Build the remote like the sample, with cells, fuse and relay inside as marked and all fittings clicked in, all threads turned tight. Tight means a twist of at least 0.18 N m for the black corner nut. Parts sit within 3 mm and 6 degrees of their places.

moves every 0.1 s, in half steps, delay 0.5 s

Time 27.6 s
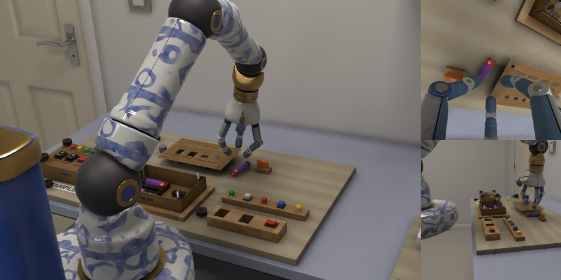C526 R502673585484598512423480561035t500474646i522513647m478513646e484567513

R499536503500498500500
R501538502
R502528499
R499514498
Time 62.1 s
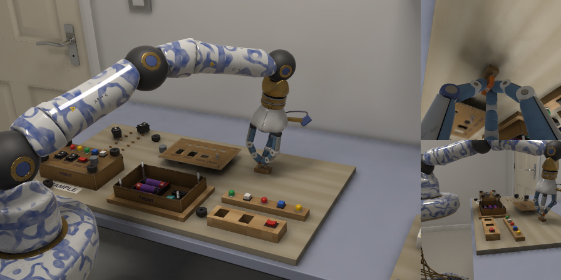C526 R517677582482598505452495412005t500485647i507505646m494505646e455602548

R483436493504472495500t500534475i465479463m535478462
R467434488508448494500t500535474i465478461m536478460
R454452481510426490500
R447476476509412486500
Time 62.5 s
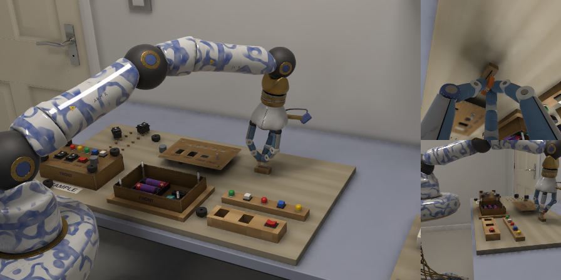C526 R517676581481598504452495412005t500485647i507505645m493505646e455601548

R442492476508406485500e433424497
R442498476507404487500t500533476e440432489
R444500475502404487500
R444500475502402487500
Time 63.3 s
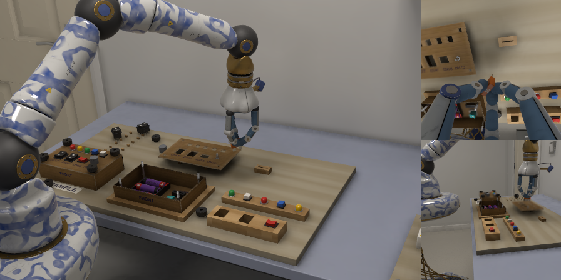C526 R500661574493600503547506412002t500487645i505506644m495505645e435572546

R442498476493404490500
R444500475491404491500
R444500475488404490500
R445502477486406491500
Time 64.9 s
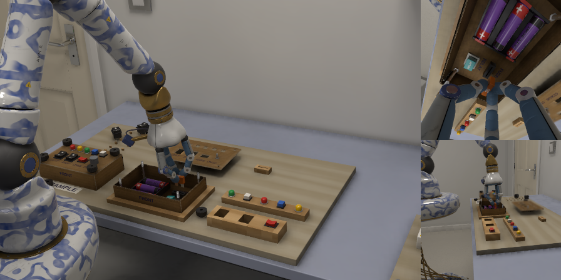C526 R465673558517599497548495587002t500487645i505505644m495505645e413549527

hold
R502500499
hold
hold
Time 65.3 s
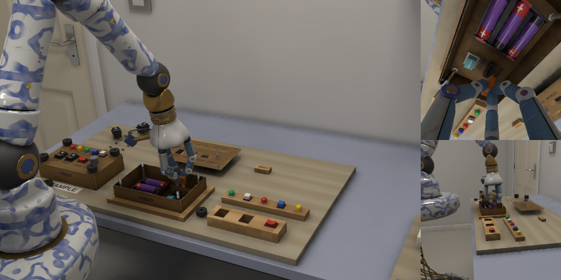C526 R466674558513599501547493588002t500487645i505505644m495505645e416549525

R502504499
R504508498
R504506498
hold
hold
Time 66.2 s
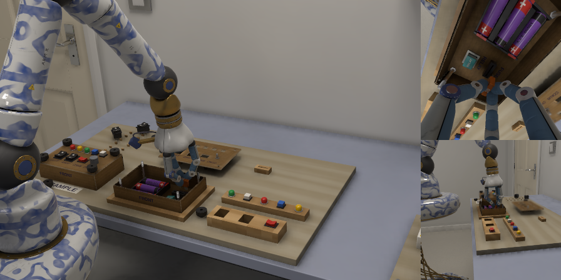C526 R467675558510599504546491588002t500487645i505505644m495505645e419550524

hold
hold
R502500499
R504500498
R504500498
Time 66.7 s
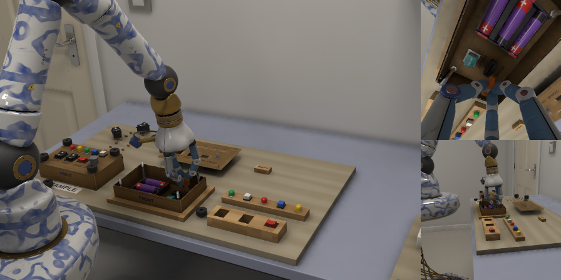C526 R468675557510599504546491588002t500487645i505505644m495505645e419550524

R504500500
R503504501
R502508499
R500508500
R500508500
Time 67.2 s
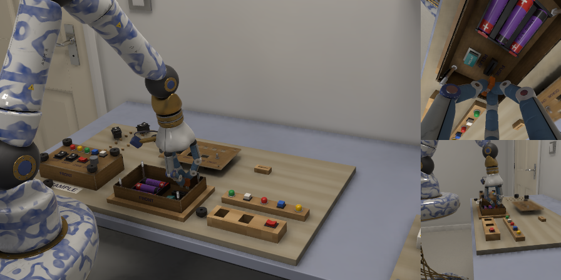C526 R468675557510599505546491588002t500487645i505505644m495505645e420550523

hold
R499502498
hold
hold
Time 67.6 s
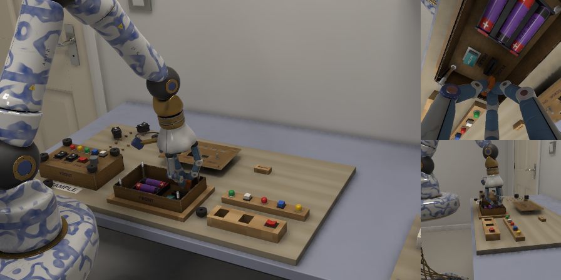C526 R469676557510599505546491588002t500487645i505505644m495505645e420550524

R500506500
R500514500
R500516500
R500518500
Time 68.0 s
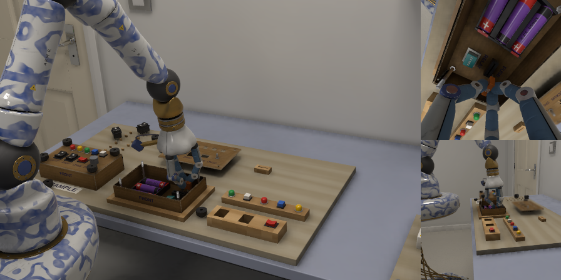C526 R468677557510599504546491588002t500487645i505505644m495505645e421551525

R498524501i467477462
R496528502
R496528502i467477463
R497522504
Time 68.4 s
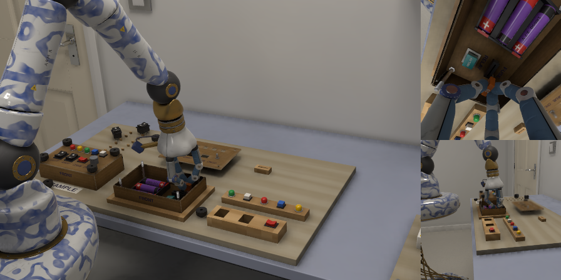C526 R469678557510599505546491588002t500487645i504506644m495506645e422551525

hold
hold
R498506501
R498512501
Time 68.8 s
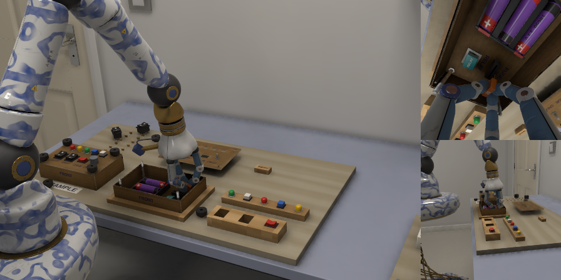C526 R469680557510599505546491588002t500488645i503506643m495506645e423552526

R498516501
R498520501
R498522501
R500526500
Rt500530478
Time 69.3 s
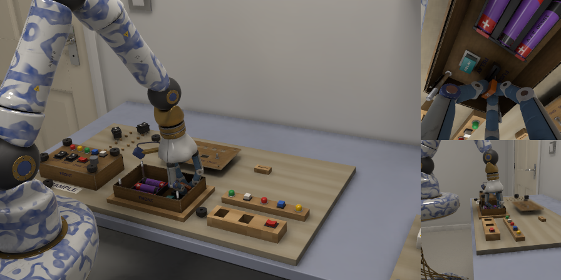C526 R469682557510599504546491588002t500488644i504507644m495506645e424553527

R499526503
hold
Rt500530479
R501524502t500523485i473480474m529480472
R501514502t500508496i489492493m512492493
R501502502t500499500i500499500m500500501
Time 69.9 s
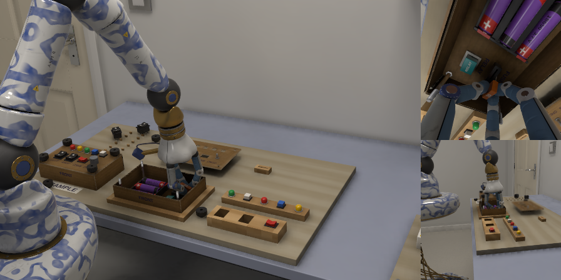C526 R468682557510599504546491589002t500490643i503508644m495507645e424553528

Rt500499500i501500500m499500500
R498502501t500499499i501500499m499501499
Rt500498500i500500499m498501499
Rt500497500i501501499m497502499
Rt500496501m496502500
Rm496502500
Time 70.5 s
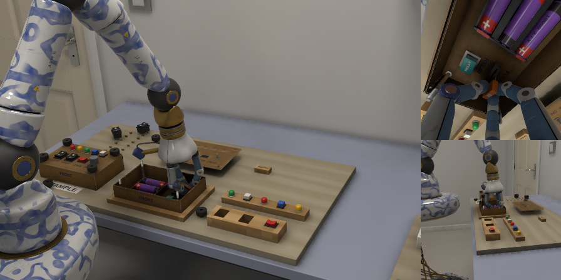C526 R469682557510599504546492589005t500488644i505509645m494508646e424553527

Rt500499500m496502501
Rt500502499m496503501
Rt500504499m496503502
Rm496503502
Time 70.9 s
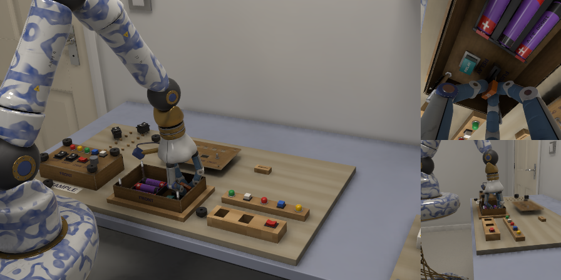C526 R468682557510599505546491588008t500486643i507510645m493508645e424553527

hold
Rt500502500m496503502
Rt500497502i504498501m493502503
Rt500493503i503495502m498497502
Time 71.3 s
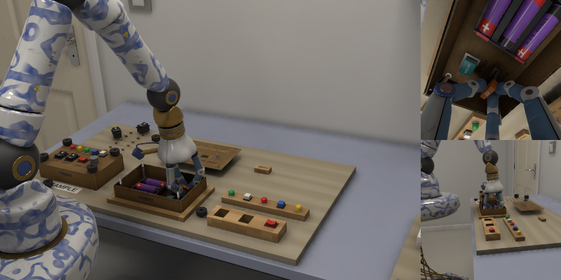C526 R468682557510599505546491588011t500484644i507511644m492509644e424553527

Rm499497502
Rm501496501
R502500499i498497501m502497501
Rm499499500
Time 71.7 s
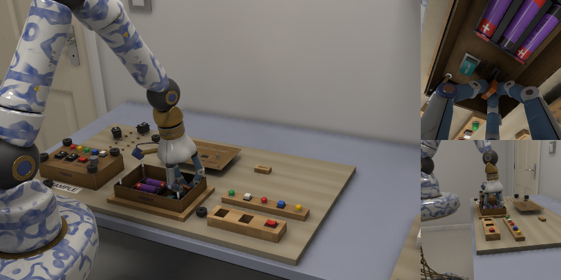C526 R468682557510599504546491588010t500487643i507511644m491509645e424553527

Ri497497500
Ri495496499
hold
Ri497497499
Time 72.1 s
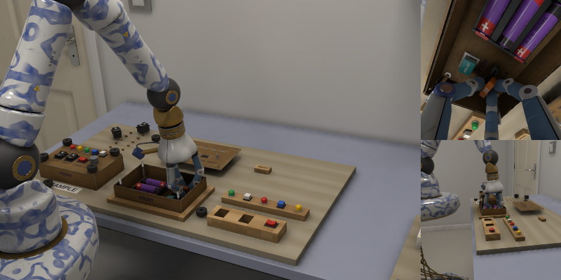C526 R468682557510599505546491588013t500480646i510508646m491507646e424553527

Rt500506498i493494495m506496497
hold
hold
Rt500505498i493494496m507496497
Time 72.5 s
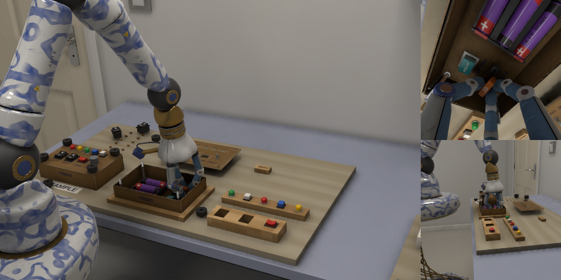C526 R468682557510599505546491588011t500480646i508506647m492505646e424553527

R499500498t500506498i492493495m508496496
R499496498t500507497i491493494m509495495
R499490498t500508497i490492493m510495494
R499482498t500509496i488491492m511494493
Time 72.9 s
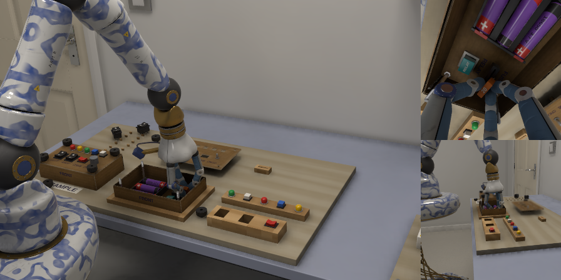C526 R468682557510599505546491588007t500481646i506505646m492504645e424553527

R500476500m512494493
R500482500
R500492500
hold
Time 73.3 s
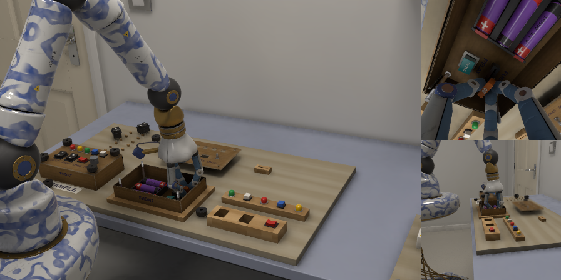C526 R469681557510599505546491588006t500482646i505505646m493504645e424553527

hold
R500500500498500501500
R495502503493500504500
R488502507489498506500
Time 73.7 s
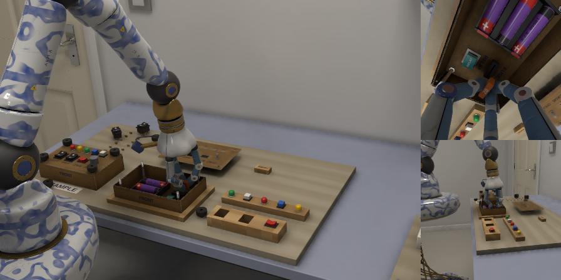C526 R468678557510599505546491588004t500483645i505504646m494504645e421551525

R486504508486498508500
R488504507485498506500
R489506506488498504500
R495508503493498504500
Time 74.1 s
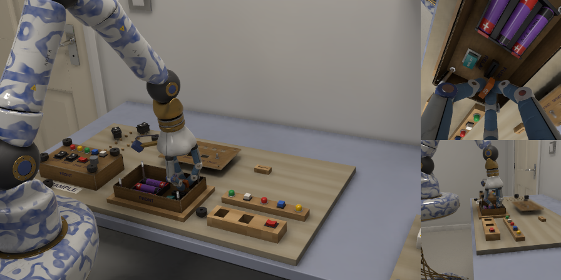C526 R468677557509600503546493589004t500483645i505504646m494503645e421551525

R497506499
hold
hold
hold
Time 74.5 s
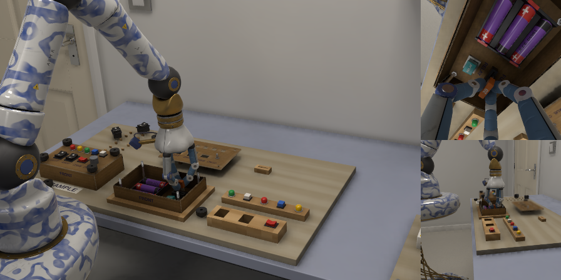C526 R465678558505600493545504589004t500483645i505504646m494504645e421553530

R500502500
R500506500
R500508500
R500506500
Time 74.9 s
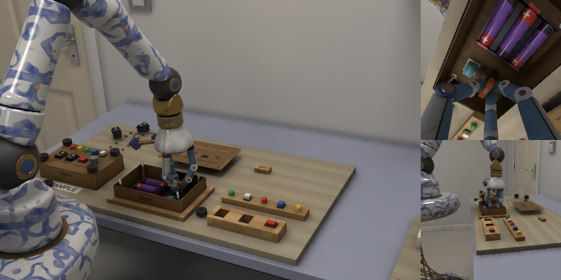C526 R465679558503600491544506590004t500483645i505504646m494504645e422554532

R500504500
Rt500510495i486491490m513493491
Rt500511495i484490489m515492490
Rt500513494i482489487m516491488
hold
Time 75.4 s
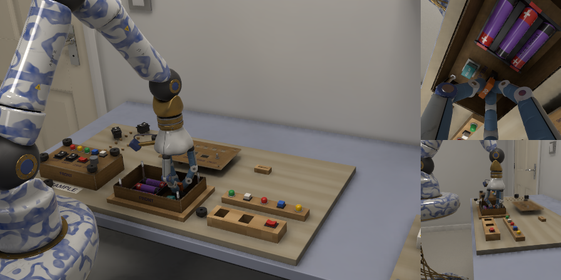C526 R465680558503600491544506590004t500483645i505504646m494503645e422554532

Ri483489487m516491489
hold
R501502502
hold
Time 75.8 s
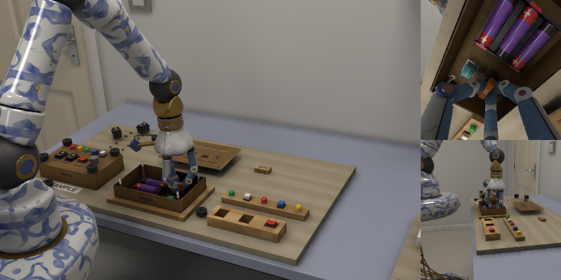C526 R465680558503600491544506590004t500484645i505504646m494503645e422555532

hold
R502500499
R502498499
R500498500
hold
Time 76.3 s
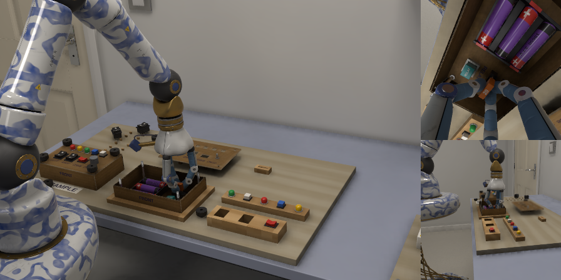C526 R465680558503600491544506590003t500484645i505504646m494503645e422555532

hold
hold
R501500502
hold
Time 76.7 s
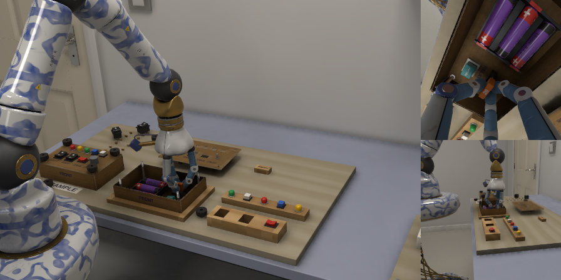C526 R465680558503600491544506590003t500483645i505504646m494503645e422555532

hold
R500502500
R500504500
R501506502
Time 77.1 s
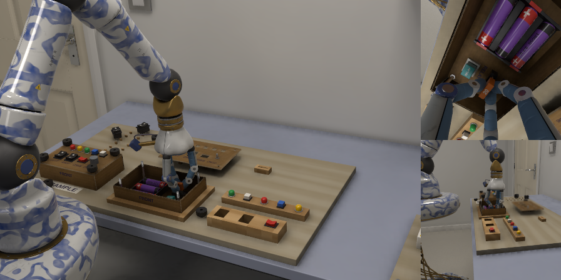C526 R465680558503600491544506590003t500483645i505504646m494503645e422554532

R501506502
hold
hold
R500502500
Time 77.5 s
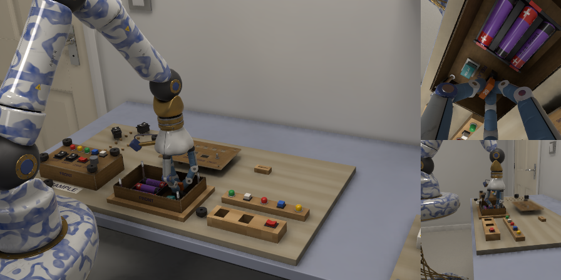C526 R465680558503600491544506590003t500483645i505504646m494503645e422555532

R500500500
hold
hold
Rt500493500i505502501m498502502
Rt500494499
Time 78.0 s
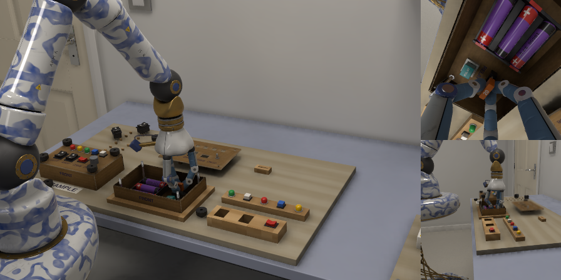C526 R465681558503600491544506590003t500484645i505504646m494503645e422555533

Rt500494499
Rt500497500
Rt500499501
Rt500501502i501500500m499500500
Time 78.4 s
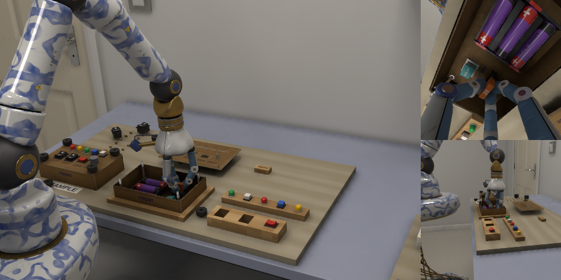C526 R465681558503600491544506590003t500484645i505504646m494503645e422555532

hold
hold
hold
hold
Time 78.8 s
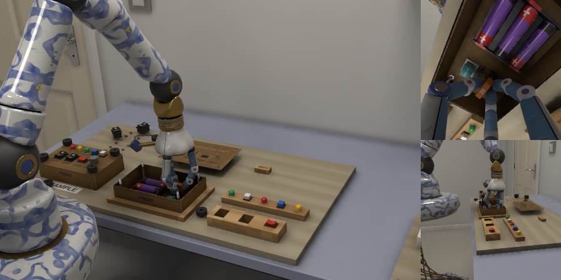C526 R465681559503600491544506590013t500477644i509506647m492505647e422555533

R500496500502502495500
R497492499505504488500t500499500
R494490501504504486500
R494490501503504485500
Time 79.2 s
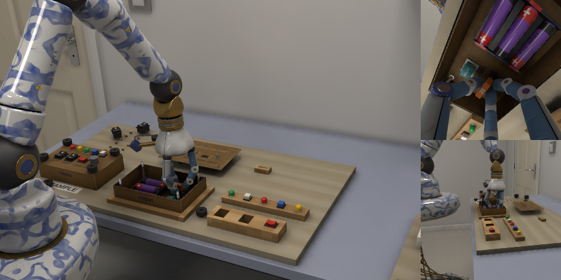C526 R465681559503600491544506590013t500478646i510506647m492505647e422555533

R496492500503504485500
R496492500502504487500
R497494499
R500498500501500497500
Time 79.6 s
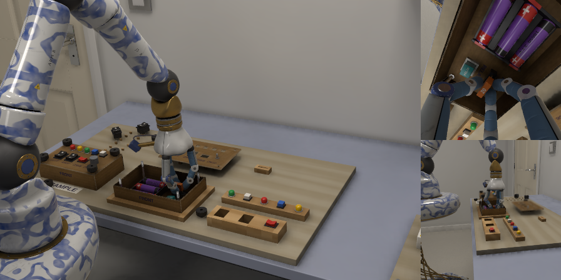C526 R465680558507599493545503589013t500478646i510506647m491505647e420554532

hold
hold
Rt500502500i497499500m503499500
R500500500t500504500i496498500m505498500
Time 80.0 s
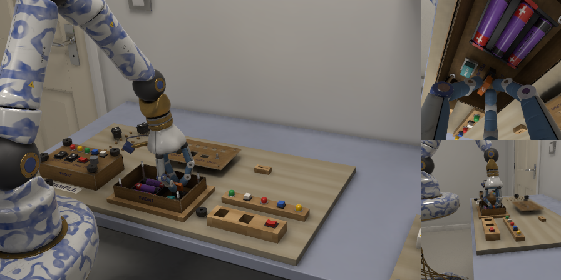C526 R464678559518598495548496588014t500477646i510506647m491505647e414551532

Rt500504500i496497500m505497500
Rt500504501i495497500
Rt500500501i497499499m502499499
Rt500504498i492496495m508496495
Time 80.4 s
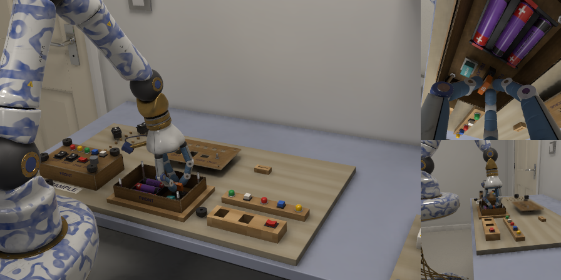C526 R464678559519598495548495588014t500477646i510506647m491505647e413551531

Rt500510495i487493491m514492491
Rt500513493i483491488m518490487
Rt500515492i480489484m522488483
R500502500t500525485i468483471m533482469
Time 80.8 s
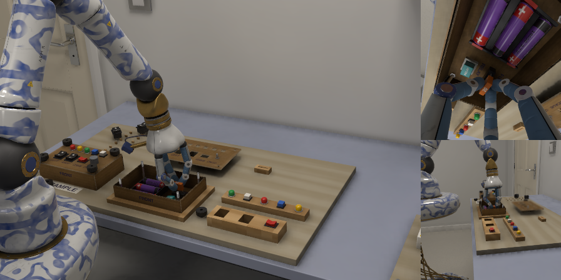C526 R464678559519598495548495588007t500480647i508504648m494503648e413551532

Rt500532478i462479458m539478456
R501502502t500532478i462479458m539478455
R501502502t500532478i462479457
R501502502m539478455
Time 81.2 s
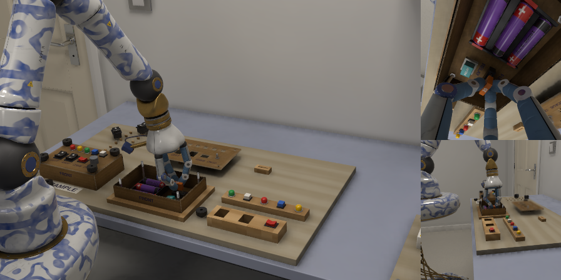C526 R464678559519598495548495588004t500482646i506503646m495502647e413551532

hold
hold
hold
R502502499
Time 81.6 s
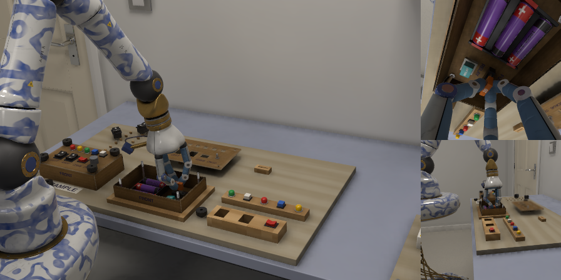C526 R464678559519598495548495588001t500483645i505502646m496502646e414551532

hold
R503504501
R501506502
R500508500
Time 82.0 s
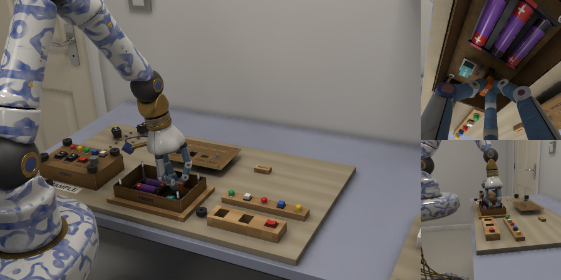C526 R464678559519598495548495588001t500484645i505502645m496502646e414552532

hold
hold
R502512499
R502516499
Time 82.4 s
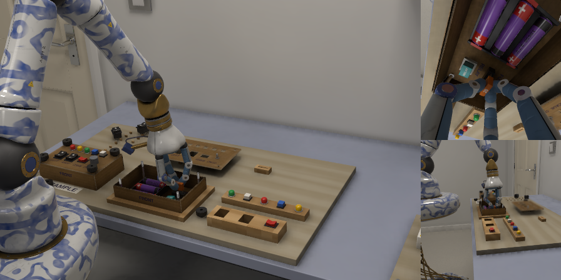C526 R464679559519598495548495588001t500484645i505502645m496502646e414552532

R500518500
R500522500
hold
hold
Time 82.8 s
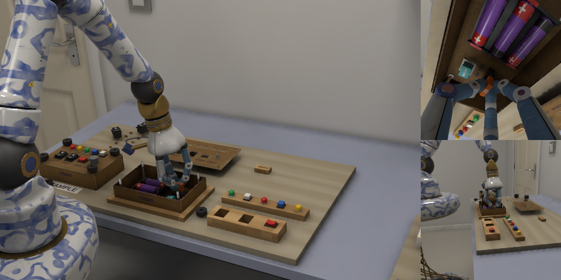C526 R464679559519598495548495588001t500484644i505502646m496502646e414552533

hold
R501522497
R501526497
hold
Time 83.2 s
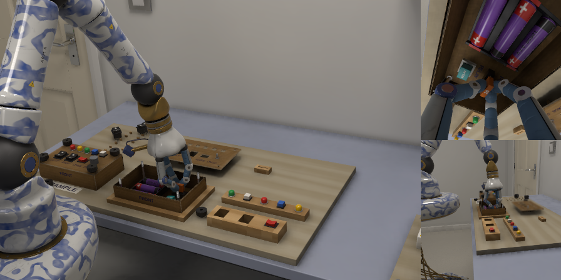C526 R464680559519598495548495588001t500485644i505503646m496503646e415553534

hold
R502524499
R501526497
R501528497
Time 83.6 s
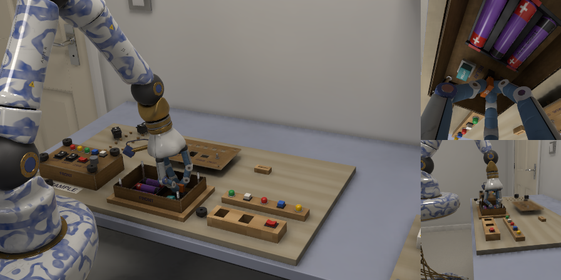C526 R464681559519598495548495588001t500485644i505503646m496503646e415553534

Rt500529481
hold
hold
R501520497t500516492i477487482m524486481
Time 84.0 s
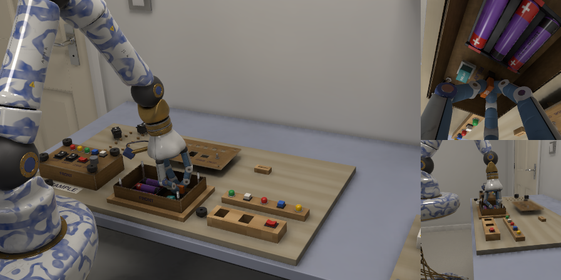C526 R464681559519598495548495588001t500485643i505503645m496503646e415553534

R501514497t500501500i499500500m501500500
R501506497t500499500i501500500m499500500
R502500499t500498500
Rt500498500i500499499m499499499
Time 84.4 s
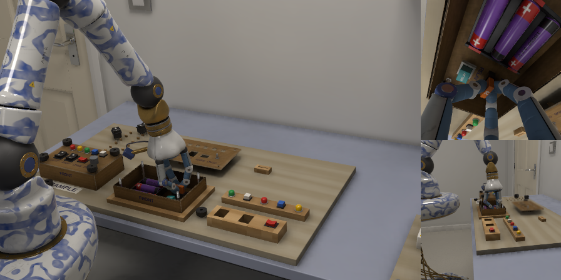C526 R464682559519598496548494588001t500486643i505503645m496503646e415553534

Rt500498500i501500499m499500499
Rt500497499i502501499m498501499
hold
Rt500499500
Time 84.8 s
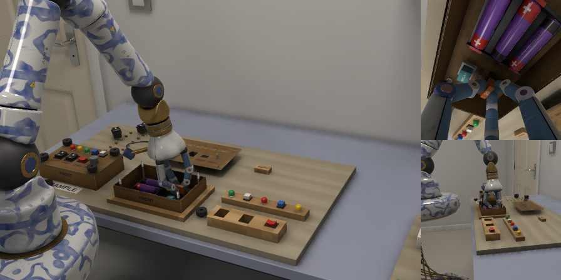C526 R464682559519598495548495588005t500484644i507506647m495505647e415553534

Rt500502500
Rt500504500
Rt500502501i503501500m497501500
Rt500500502i507503501m493503500
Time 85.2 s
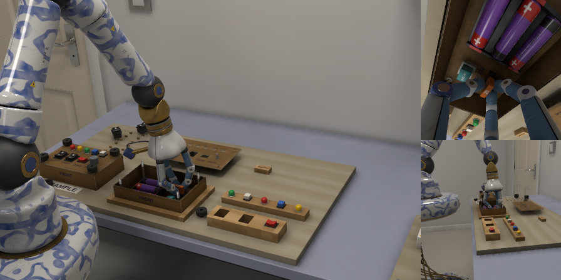C526 R464682559519598495548495588009t500481643i508506646m493506647e415553534

Rt500499502
hold
hold
Ri501501500m497501501
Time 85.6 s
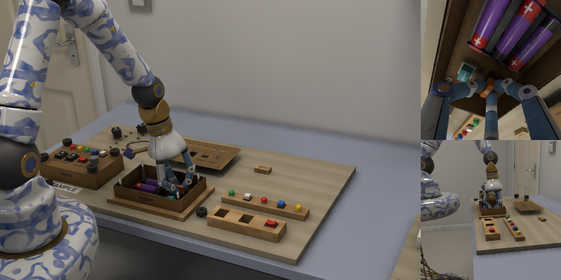C526 R464682559519598495548495588010t500482643i510506646m492506646e415553534

Rt500500501
Rm498501500
Rt500499501i501500500
hold
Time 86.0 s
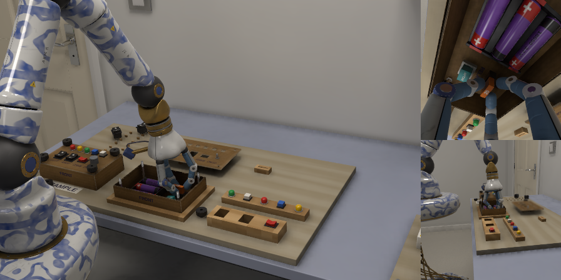C526 R464682559519598495548495588020t500481645i516509647m486509646e415553534

hold
hold
hold
hold
